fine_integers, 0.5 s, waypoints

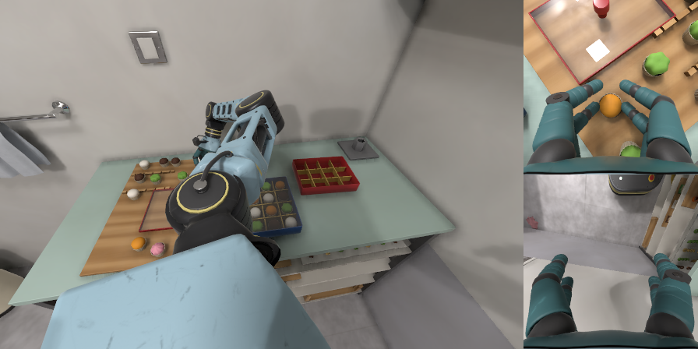R 484 -204 244, 0 0 -100, 0 100 0, 112, tips 19 -66 131, 19 66 131, -19 66 131, -19 -66 131. L 66 669 49, -41 -35 -84, -64 77 0, 21, tips 19 19 130, 19 -18 130, -19 -24 131, -19 23 131. Base. Head 70 44. Camera 81 78 559, 25 67 -70, 94 -35 0
48372,-20360,24369,-12,-31392,15,11170,1857,-6585,13116,1857,6569,13122,-1857,6569,13121,-1857,-6569,13122,6645,66869,4865,8845,-24408,2614,2081,1857,1915,12960,1857,-1785,12954,-1857,-2374,13061,-1857,2316,13096,0,0,0,12146,7711

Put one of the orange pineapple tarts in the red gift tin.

48362,-20353,24382,-10,-31402,0,11170,1857,-6583,13117,1857,6567,13123,-1857,6567,13122,-1857,-6567,13123,8509,66336,11181,7721,-24738,2275,1954,1857,1892,12923,1857,-1687,12923,-1857,-1682,12861,-1857,1585,12886,6,-2,-3,12122,7714
